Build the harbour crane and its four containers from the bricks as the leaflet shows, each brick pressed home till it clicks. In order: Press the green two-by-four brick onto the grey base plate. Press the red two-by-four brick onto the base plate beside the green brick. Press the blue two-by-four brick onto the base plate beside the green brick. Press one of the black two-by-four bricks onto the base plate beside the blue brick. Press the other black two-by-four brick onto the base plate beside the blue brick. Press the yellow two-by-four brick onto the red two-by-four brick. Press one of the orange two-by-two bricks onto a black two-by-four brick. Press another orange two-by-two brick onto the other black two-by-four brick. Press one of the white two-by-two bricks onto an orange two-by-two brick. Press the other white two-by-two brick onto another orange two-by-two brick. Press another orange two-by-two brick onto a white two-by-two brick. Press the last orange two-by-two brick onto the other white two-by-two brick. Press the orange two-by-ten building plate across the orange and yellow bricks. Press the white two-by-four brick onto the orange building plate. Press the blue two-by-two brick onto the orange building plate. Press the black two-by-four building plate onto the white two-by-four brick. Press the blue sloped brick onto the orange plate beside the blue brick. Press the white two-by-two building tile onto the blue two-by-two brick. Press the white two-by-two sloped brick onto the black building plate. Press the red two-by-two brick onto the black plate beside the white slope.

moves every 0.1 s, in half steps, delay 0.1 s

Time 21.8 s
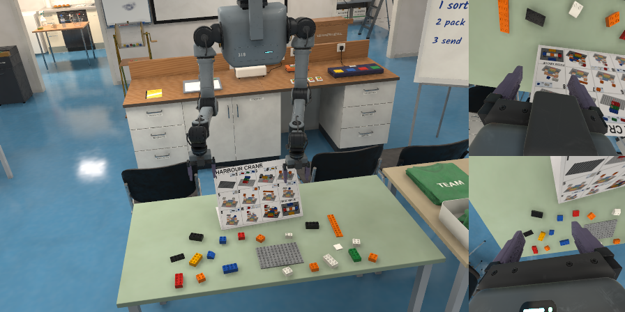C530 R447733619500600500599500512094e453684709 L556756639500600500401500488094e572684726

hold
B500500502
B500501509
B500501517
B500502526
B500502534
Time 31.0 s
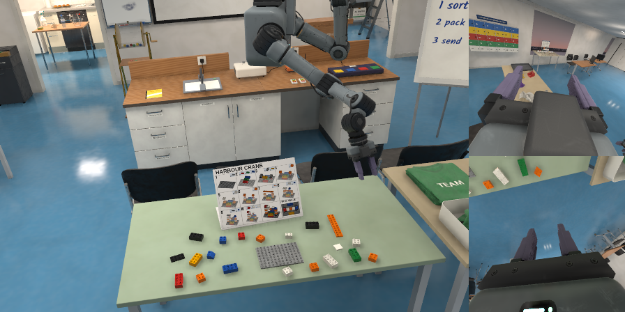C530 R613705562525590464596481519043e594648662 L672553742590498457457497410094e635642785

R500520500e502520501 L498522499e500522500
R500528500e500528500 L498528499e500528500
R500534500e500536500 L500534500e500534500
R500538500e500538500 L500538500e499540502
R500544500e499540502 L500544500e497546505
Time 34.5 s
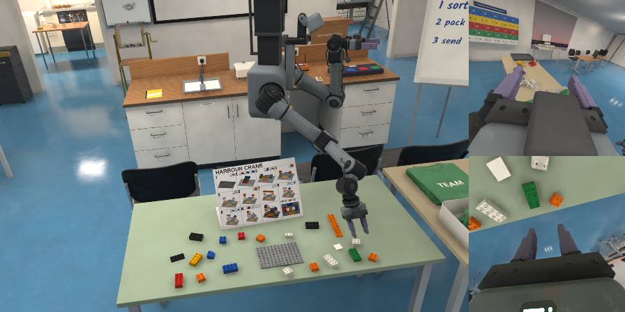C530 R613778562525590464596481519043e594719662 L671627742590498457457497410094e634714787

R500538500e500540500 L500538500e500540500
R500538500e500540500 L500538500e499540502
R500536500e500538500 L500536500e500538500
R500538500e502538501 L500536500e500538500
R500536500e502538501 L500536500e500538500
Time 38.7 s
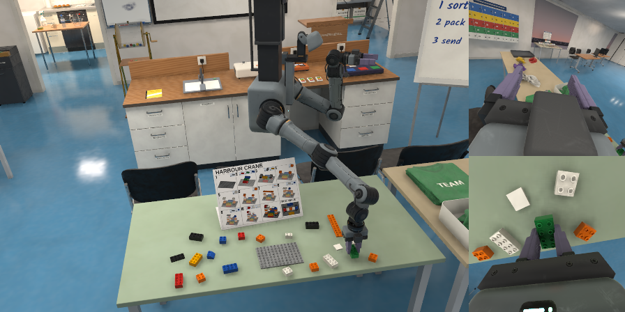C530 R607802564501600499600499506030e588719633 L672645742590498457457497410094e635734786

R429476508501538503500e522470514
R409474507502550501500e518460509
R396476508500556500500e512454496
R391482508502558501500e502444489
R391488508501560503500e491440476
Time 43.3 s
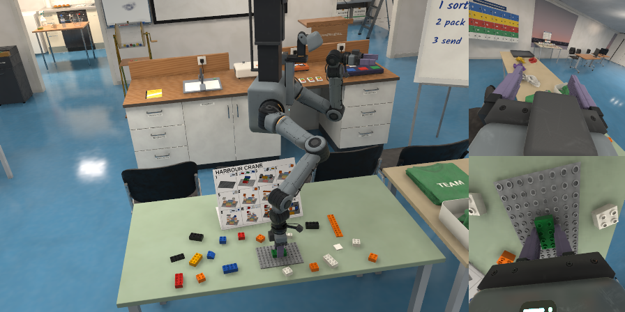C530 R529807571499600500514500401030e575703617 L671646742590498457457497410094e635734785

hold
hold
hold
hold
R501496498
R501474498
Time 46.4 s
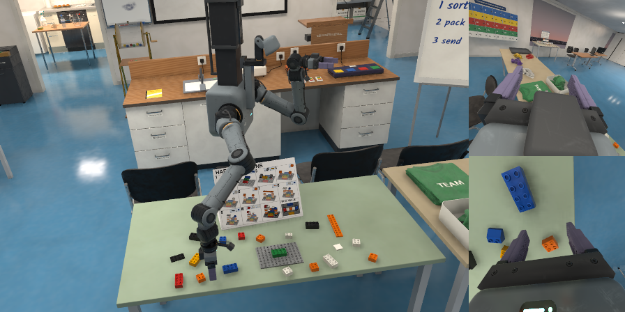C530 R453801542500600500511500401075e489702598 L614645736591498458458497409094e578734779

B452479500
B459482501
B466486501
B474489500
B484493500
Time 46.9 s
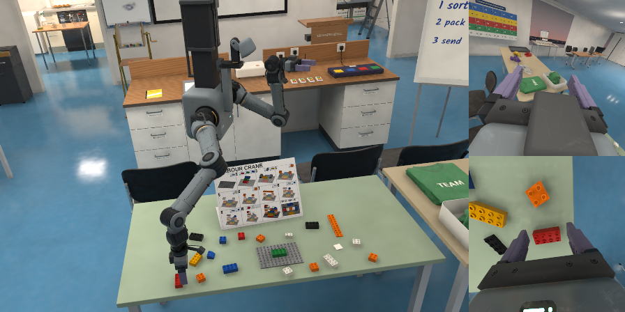C530 R425801538500600500511500401075e462702595 L587646733591498458458497409094e550734776

B493497500
hold
hold
hold
hold
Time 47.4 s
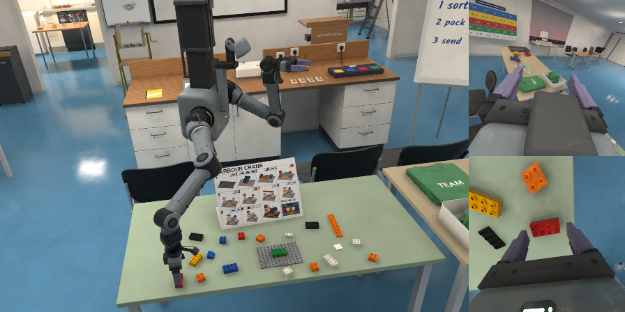C530 R421801538500600500511500401075e458702594 L583645732591498458458497409094e546734775

hold
hold
R498510503
R496520507500502500500
R496524507
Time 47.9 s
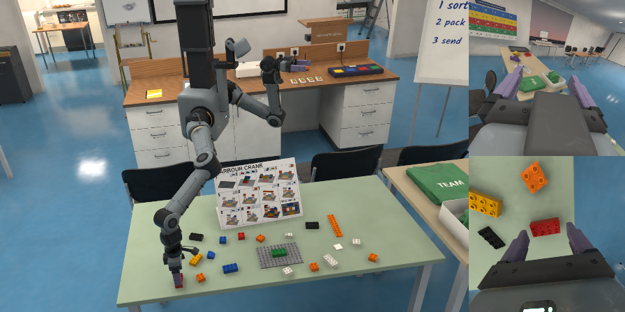C530 R421802538500600500511500401075e457702594 L582645732591498458458497409094e545734775

R499522502
R500520500
R500520500500500500460
R500516500500500500460
R500506500500500500460
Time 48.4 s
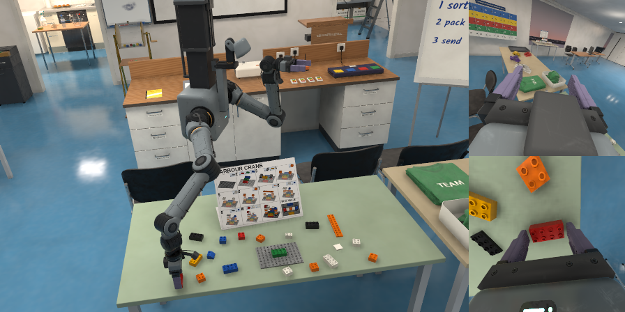C530 R420808539500600500510500400075e456705594 L582645732591498458458497409094e545734775

R500502500
R500500500500500500460
R500500500500500500490
R500500500500500500490
R500500500500500500490
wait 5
R509476501500496500500
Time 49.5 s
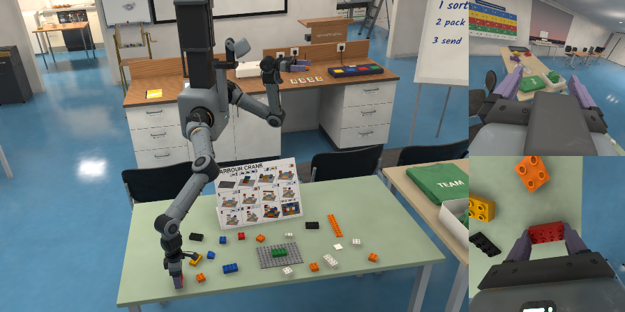C530 R420809539500600500510500400062e455706594 L582645732591498458458497409094e545734775

R521454504500490500500
R548450506500482500500
R570456513500472500500
R584466517500466500500e574472525
R588474517500464500500e567464525
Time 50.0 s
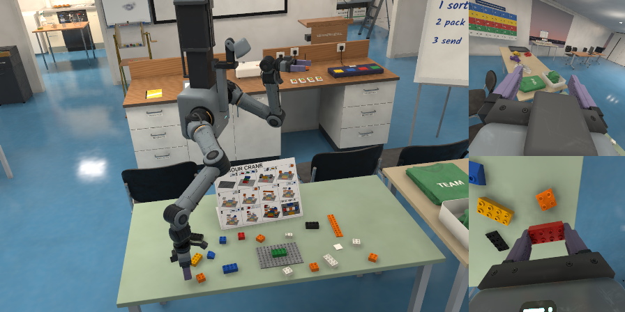C530 R432798541500600499527499404062e467701597 L582645732591498458458497409094e545734775

R587478516502464501500
R588482517502462501500
R590488518500462500500
R588492517500464500500e552488534
R588494517500464500500e544476532
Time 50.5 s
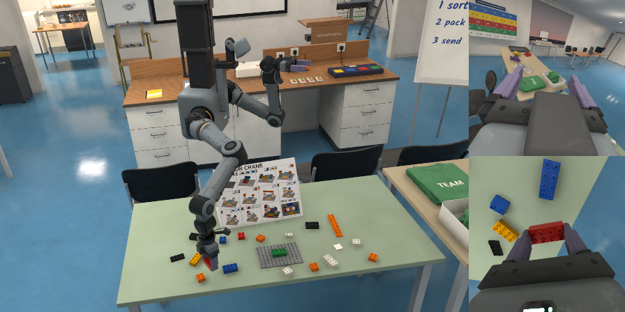C530 R457793546500600500559500419062e486696606 L582645732591498458458497409094e545734775

R589492515500464500500
R589496515500464500500
R588500517500462500500
R588500517500462500500
R588500514500464500500
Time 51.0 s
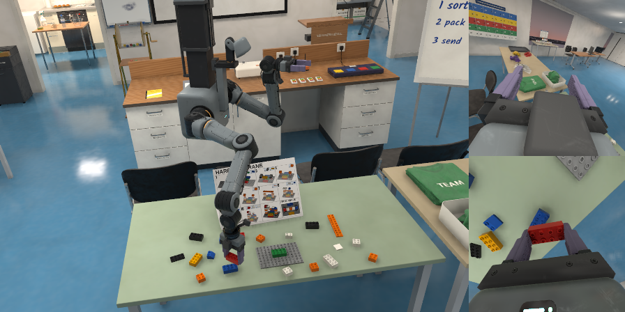C530 R482792550500600500584500446062e497694615 L582645732591498458458497409094e545734776

R588502514501464498500
R588504517501464498500
R588508517500464500500
R588512517500464500500
R588514517500462500500
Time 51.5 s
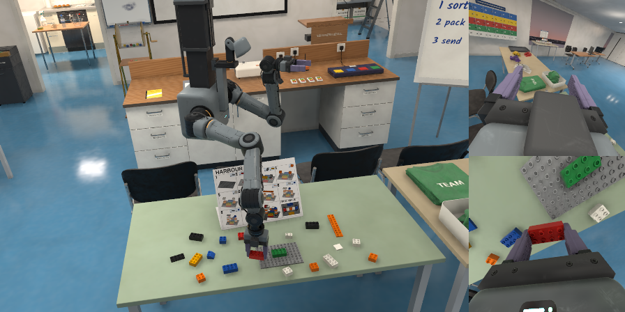C530 R506793555500600500598500478062e504696622 L582645732591498458458497409094e545734776

R587518516500462500500
R582526516498466499500
R570530513499472497500
R549534509501480498500
R528532503500488500500
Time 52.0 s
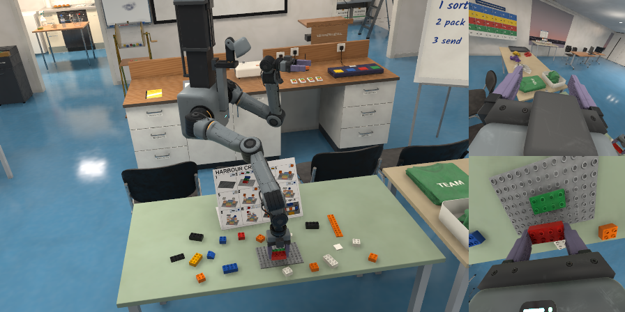C530 R528800559500600500600500509062e504703623 L582645732591498458458497409094e545734776

R512520500e494510494
hold
hold
hold
R498506499
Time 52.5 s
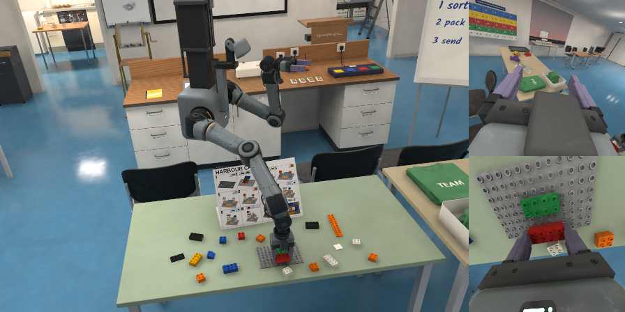C530 R531803559500600500599500513062e502706621 L582645732591498458458497409094e545734775

R497514501
R498514499
R500512500
R499512502
R498514503
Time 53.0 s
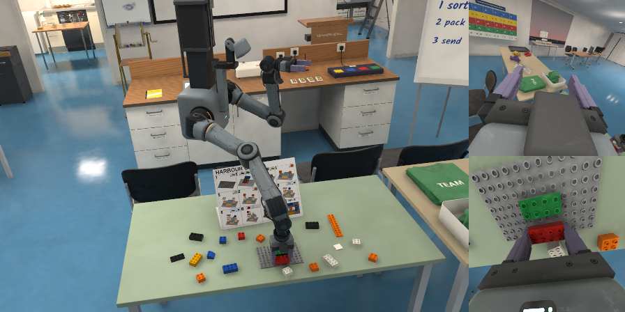C530 R530807559500600500599500513062e501708621 L582645732591498458458497409094e545734775

R497520505
R496528507
R495528509
R495528509
hold
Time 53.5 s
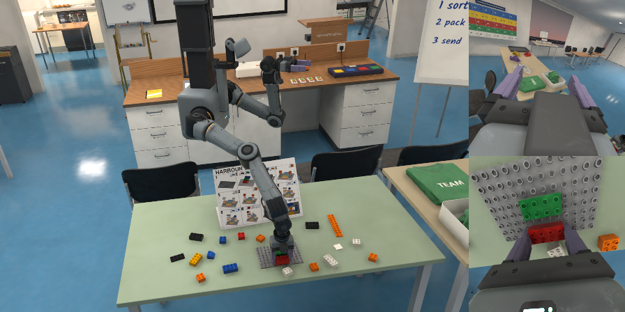C530 R530807559500600500599500513062e501708621 L582645732591498458458497409094e545734775

hold
R497516505
R499506502
R501504503
R500504504
hold
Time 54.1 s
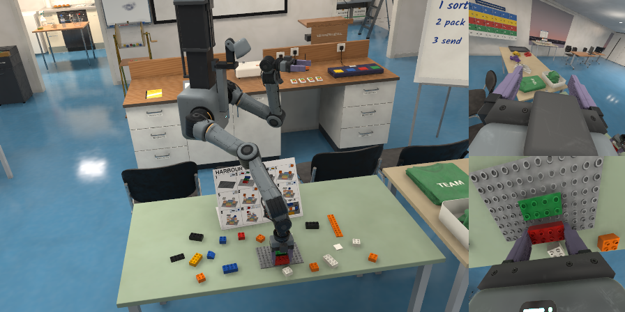C530 R530807559500600500599500513062e501708621 L582645732591498458458497409094e545734775

R499506506
R499510506
R498514503
R497520505
R496526507
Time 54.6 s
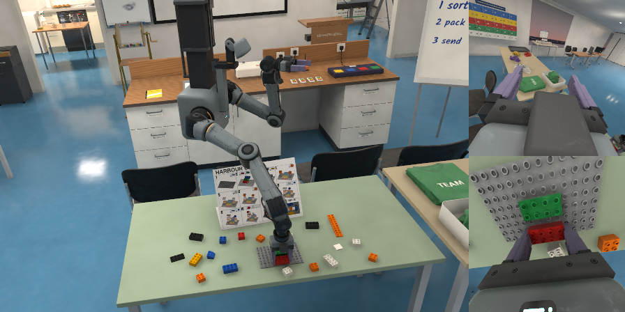C530 R530807559500600500599500513062e502708621 L582645732591498458458497409094e545734775

R496526507
hold
hold
R498512503502500501510
R500502500502500501507
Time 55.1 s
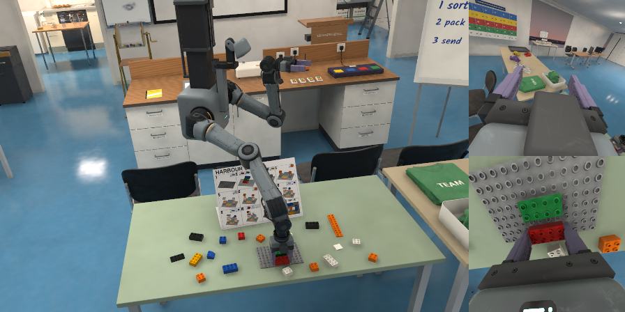C530 R530808559500600500599500513062e502709621 L582645732591498458458497409094e545734775

hold
R500500500
hold
R500496500
R500478500
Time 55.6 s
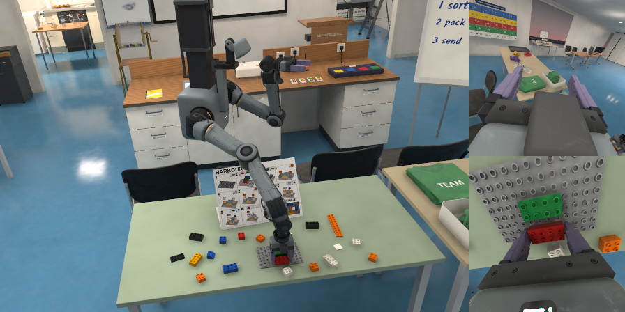C530 R530808559500600500599500513069e500709620 L582645732591498458458497409094e546734775

R496458500498500499500
R479446496498498499500
R454448495500498500506
R428460491500498500500e516468512
R412472490502496501500e503464502
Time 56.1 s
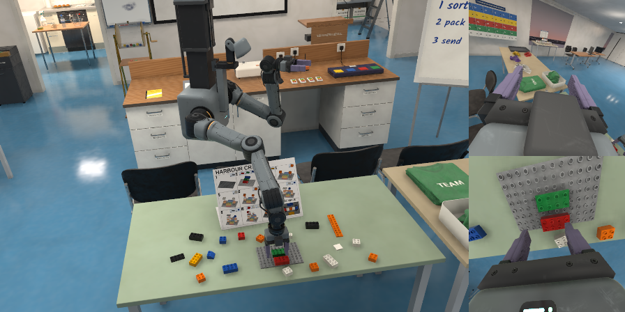C530 R523796558501600500599499514069e506702625 L582645732591498458458497409094e545734775

R408484490502496501500e495474497
R408492490499496502500e495480492
R405498490499496502500e491484485
R408502490502496501500e481496477
R406510489502496501500e478512475
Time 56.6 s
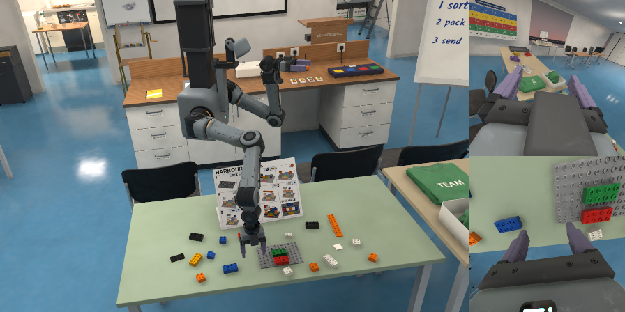C530 R497793555500600500598500518075e505694624 L582645732591498458458497409094e545734775

R409514488500496500500e477518476
R421524491500496500500e475520475
R433532494
R455534496500498500500
R476530497
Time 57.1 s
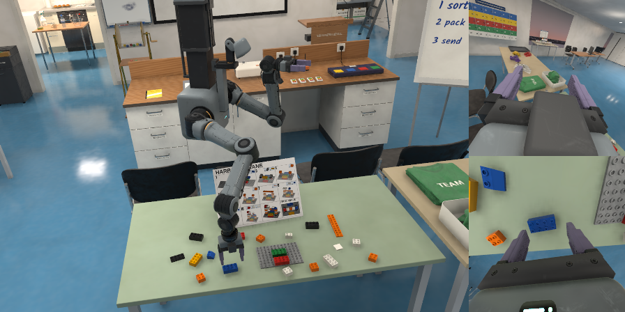C530 R475799553500600500598500521075e499699616 L582645732591498458458497409094e545734775

R492518497
hold
hold
R500500500
R500502500
R502516501
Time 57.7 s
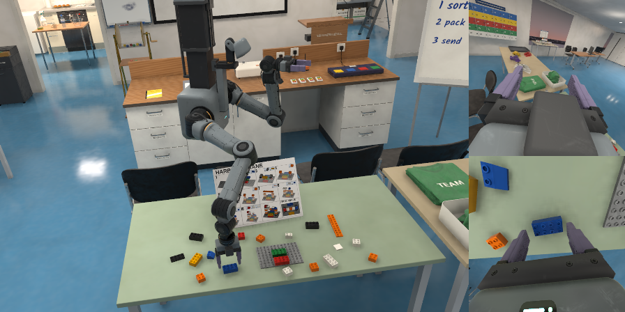C530 R474802553500600500598500522075e497702615 L582645732591498458458497409094e545734775

R504530500
R502532501
R500526500500502500460
R500514500500500500460
R500506500500500500460
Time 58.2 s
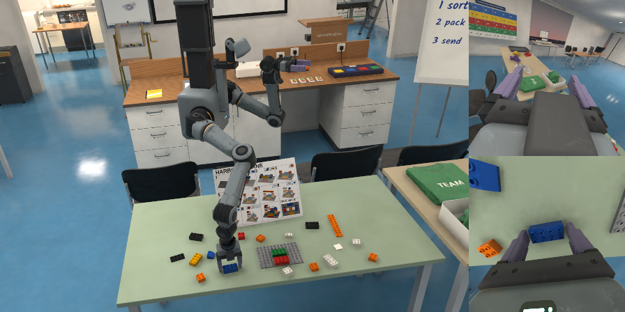C530 R474809553500600500598500521075e496706615 L582645732591498458458497409094e545734775

hold
hold
R500500500500500500460
R500500500500500500490
R500500500500500500490
R500500500500500500490
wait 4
R507480504
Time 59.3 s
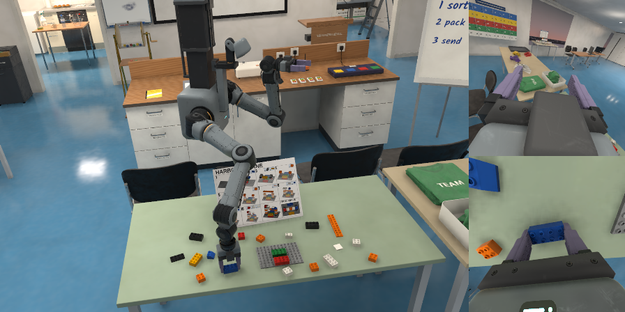C530 R474809553500600500598500521062e495707615 L582645732591498458458497409094e545734775

R517460511
R537456520500502500500
R557462533
R571468541499504502500e548466548
R578476546
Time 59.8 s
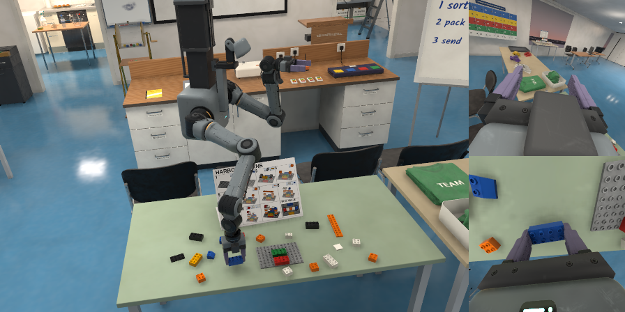C530 R482800557501600500598499520062e503701621 L582645732591498458458497409094e545734775

R580482545500504500500
R580488545
R579492547502504501500
R581496548502504501500
R582502546501504498500
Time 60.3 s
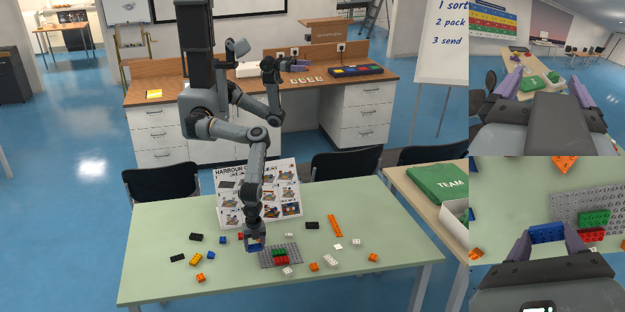C530 R504796570500600500599500516062e513695636 L582645732591498458458497409094e545734775

R579510544e519492538
R571520541500502500500e515500533
R561526535500504500500e511506523
R540530523
R520530510
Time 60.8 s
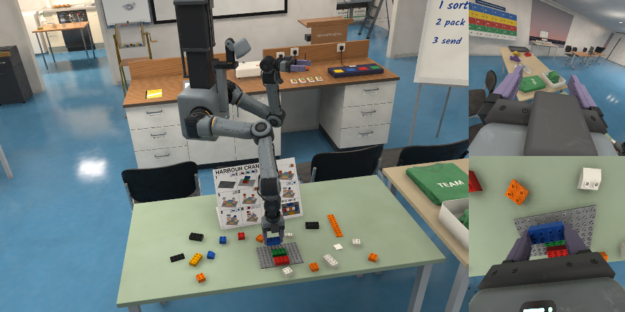C530 R524799582500600500599500513062e518694646 L582645732591498458458497409094e545734775

R507520504
hold
hold
hold
R501506498
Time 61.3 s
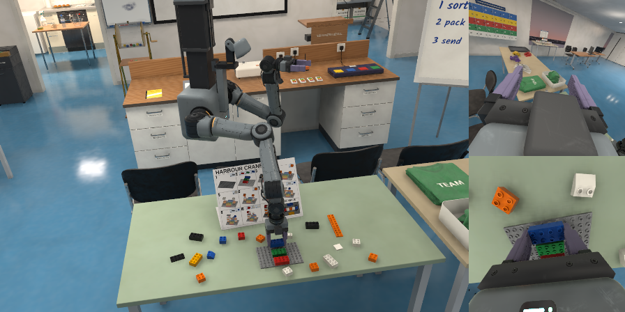C530 R527804583500600500599500513062e518696646 L582645732591498458458497409094e545734775

R500512500
R498514499
R498512499
R497512501
R498514503
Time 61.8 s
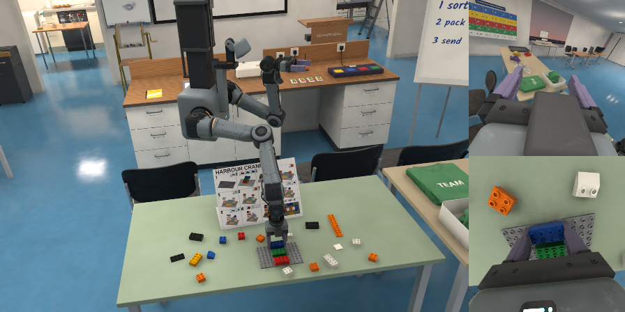C530 R527807583500600500599500513062e518698645 L582645732591498458458497409094e545734775

R497520505
R494526506
R494524506
R494522506
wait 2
R498512503500502500510
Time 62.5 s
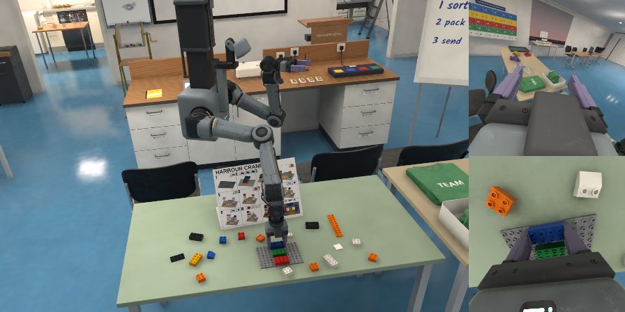C530 R527808583500600500599500513062e518699646 L582645732591498458458497409094e545734775

R500502500500502500507
R500500500
hold
hold
R501496498
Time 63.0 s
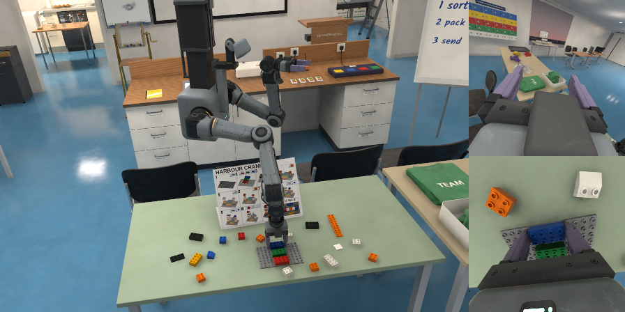C530 R527808583500600500599500512069e518699645 L582645732591498458458497409094e546734775

R500478500
R503456502
R521446515
R540448530500504500506
R560460544500506500500e509460534
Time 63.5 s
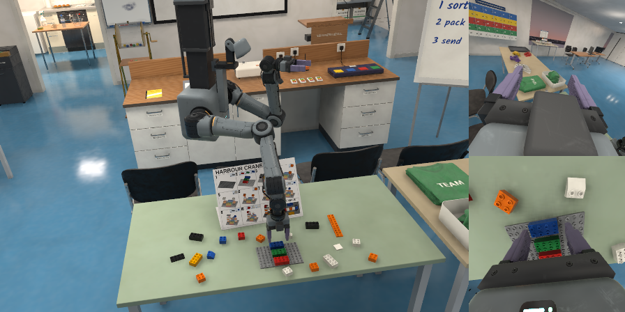C530 R530798585501600500599500512069e519694648 L582645732591498458458497409094e546734775

R572474551500508500500e508470533
R575484554499508502500
R576492556499508502500
R577498557500508500500
R576502556501508498500
